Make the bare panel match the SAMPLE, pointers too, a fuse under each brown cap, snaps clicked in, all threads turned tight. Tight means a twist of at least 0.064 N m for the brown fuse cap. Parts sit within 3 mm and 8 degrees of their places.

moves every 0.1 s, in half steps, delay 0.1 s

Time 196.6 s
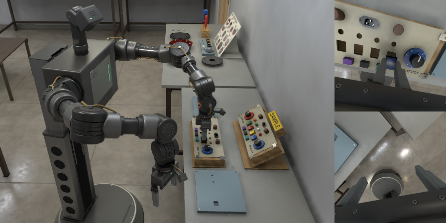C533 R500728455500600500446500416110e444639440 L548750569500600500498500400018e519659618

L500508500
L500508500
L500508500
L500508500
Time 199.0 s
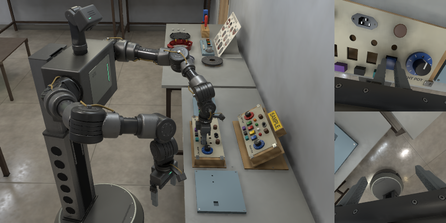C533 R499728455500600500446500416110e444639440 L548757569500600499498499400018e518665617

L500498500
L500496500
hold
hold
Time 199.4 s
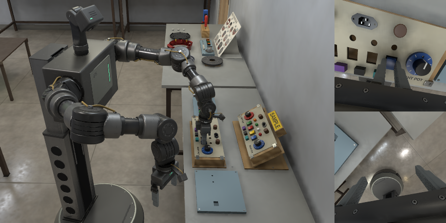C533 R500728455500600500446500416110e444639440 L548757569500600499498499400018e519665617

L500500500500500500500
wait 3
L500500500500500500510
L500500500500500500508
hold
hold
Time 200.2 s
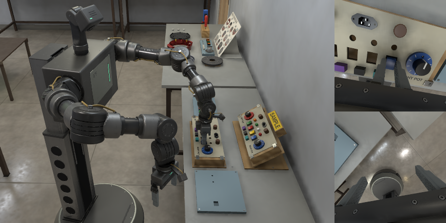C533 R500728455500600500446500416110e444639440 L548757569500600499498499400027e519664617

L498496501
L498482501
L501470504
L502462512
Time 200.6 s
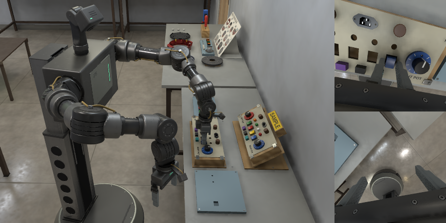C533 R500728455500600500446500416110e444639440 L548755569500600499498499400026e519664618

L507466530
L513478553
L520492582
L528500611
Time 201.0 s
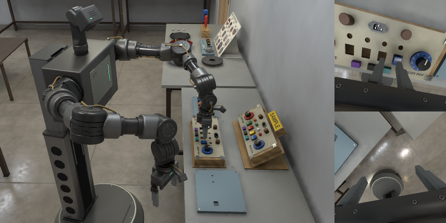C533 R500728455500600500446500416110e444639440 L550749576500600499498499400026e520659624

L533500631
L535500641
L534500645
L534500645
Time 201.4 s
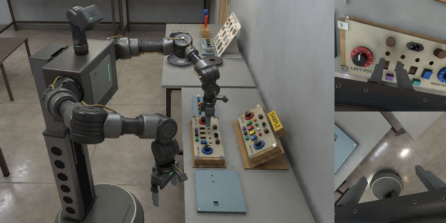C533 R500728455500600500446500416110e444639440 L557749601500600499498499400026e522658644

L534500645503500501500e488490594
L536500642e485486580
L533500635
L529504619
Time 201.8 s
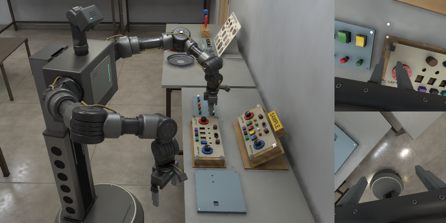C533 R500728455500600500446500416110e444639440 L564749630500600500498500400026e520656663

L521514592
L515530565
L510540539
L504538516
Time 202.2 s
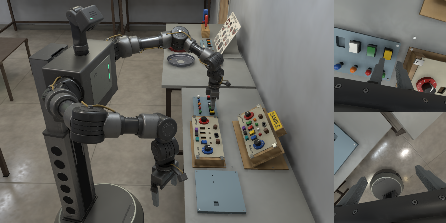C533 R500728456500600500446500416110e444639440 L568753647500600500498500400026e518658672

L503524503
L499512498
L500502500
hold
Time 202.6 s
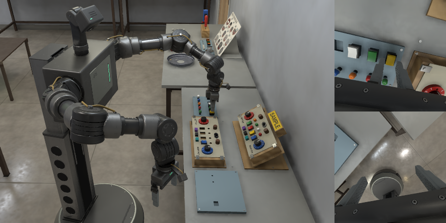C533 R500728455500600500446500416110e444639440 L569758648500600500498500400026e519661672

hold
L500504500
L499508498
L499516498
L500520500
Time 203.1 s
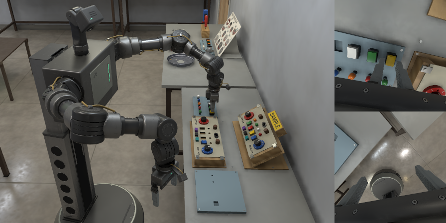C533 R500728455500600500446500416110e444639440 L569759648500600500498500400026e519662671

L500520500
L500514500
L500506500499500498500
hold
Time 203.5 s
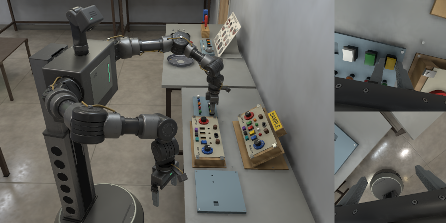C533 R500728455500600500446500416110e444639440 L569762648500600500498500400026e519664671

hold
L500500500500500500474
L500500500
hold
hold
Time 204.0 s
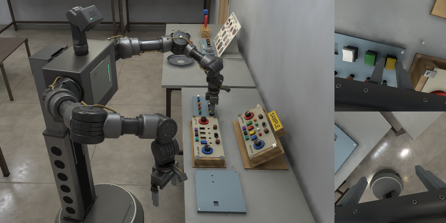C533 R500728455500600500446500416110e444639440 L569762648500600500498500400020e519664671

hold
hold
L500488500
L500474500
L499448498
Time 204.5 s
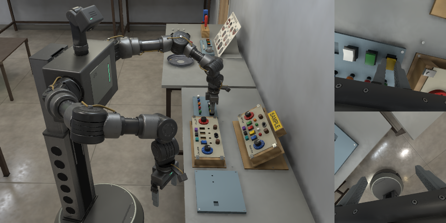C533 R500728455500600500446500416110e444639440 L569761648500600500498500400018e519664671

L498430494
L493422481
L488430462
L482452434
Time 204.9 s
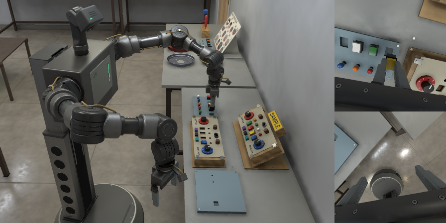C533 R500728455500600500446500416110e444639440 L568748645501600500498500400018e518657673

L475472409
L468490386
L464496368e516494428
L461500359e516496415
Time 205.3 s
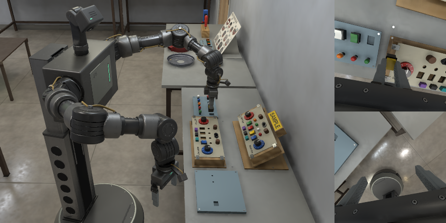C533 R500728455500600500446500416110e444639440 L563743627500600500498500400018e519653667

L461500361
L459500361
L462500367
L466502380
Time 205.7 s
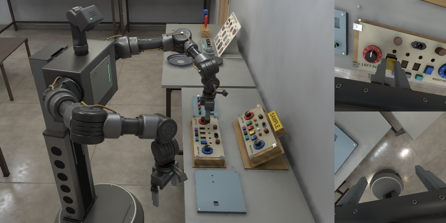C533 R500728455500600500446500416110e444639440 L555743599500600500498500400018e522653649

L471506400
L480518429
L487530454
L494532479
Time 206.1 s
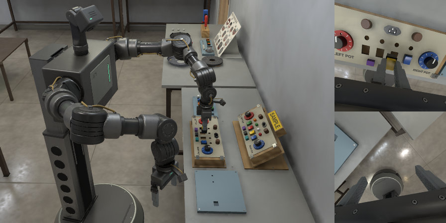C533 R500728455500600500446500416110e444639440 L549745581500600500498500400018e521655632

L500526494
L500516500
hold
hold
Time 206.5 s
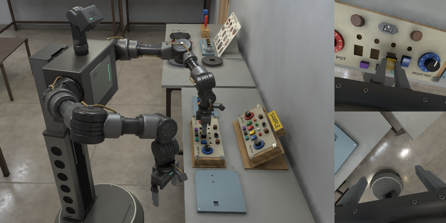C533 R500728455500600500446500416110e444639440 L549750579500600500498500400018e521659629

hold
L500500500
L500504500
L500508500
L498508501
L498508501
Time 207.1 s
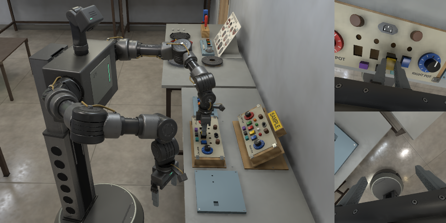C533 R500728455500600500446500416110e444639440 L549750579500600500498500400018e521659629

L500508500
L500510500
L500512500
L500512500
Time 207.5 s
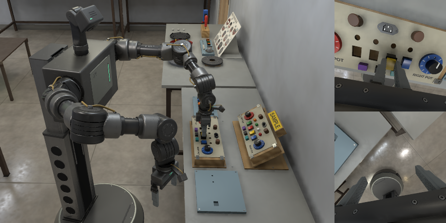C533 R500728455500600500446500416110e444639440 L549752579500600500498500400018e521661628

L500512500
L500512500
L498512501
L500510500
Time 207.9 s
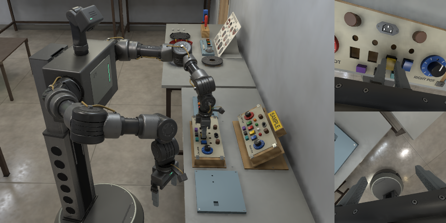C533 R500728455500600500446500416110e444639440 L549755579500600500498500400018e521662628

L500508500
hold
hold
hold
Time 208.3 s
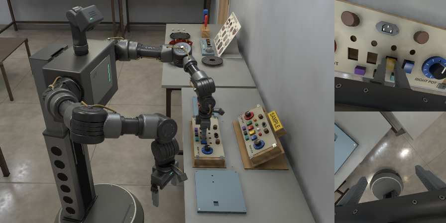C533 R500728455500600500446500416110e444639440 L549756579500600500498500400018e521663628

L500510500
L500518500
L498524501
L498530501
L500534500
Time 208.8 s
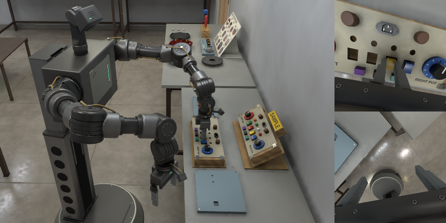C533 R499728456500600500446500416110e444639440 L549756579501600500498500400018e521664628

L500532500
L500526500
L500520500
L500508500
